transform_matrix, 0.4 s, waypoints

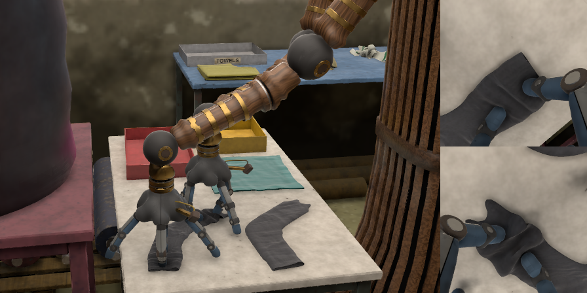R 536 12 15, 0 0 -100, 89 46 0, 37, tips 0 -29 175, 128 0 171, 0 28 175, -125 0 174. L 685 218 16, 0 0 -100, 14 99 0, 39, tips 0 30 176, 130 0 170, 0 -29 176, -129 0 170. Base. Camera 815 1563 808, -18 -92 -35, -98 19 1
right matrix: -0.458 0.889 -0.002 0.536 0.889 0.458 -0.002 0.012 -0.001 -0.003 -1.000 0.015; gripper: 0.037; thumb: 0.000 -0.029 0.175; index: 0.128 0.000 0.171; middle: 0.000 0.028 0.175; ring: -0.125 0.000 0.174
left matrix: -0.990 0.142 0.000 0.685 0.142 0.990 0.000 0.218 0.000 0.000 -1.000 0.016; gripper: 0.039; thumb: 0.000 0.030 0.176; index: 0.130 0.000 0.170; middle: 0.000 -0.029 0.176; ring: -0.129 0.000 0.170
base: 0.000 0.000 0.000

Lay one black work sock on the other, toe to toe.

right matrix: -0.458 0.889 0.000 0.541 0.889 0.458 -0.001 0.015 -0.001 0.000 -1.000 0.014; gripper: 0.000; thumb: 0.000 -0.005 0.162; index: 0.120 0.000 0.176; middle: 0.000 -0.006 0.154; ring: -0.132 0.000 0.169
left matrix: -0.990 0.142 -0.003 0.683 0.142 0.990 -0.005 0.212 0.002 -0.005 -1.000 0.014; gripper: 0.034; thumb: 0.000 0.024 0.174; index: 0.143 0.000 0.160; middle: 0.000 -0.017 0.171; ring: -0.144 0.000 0.159
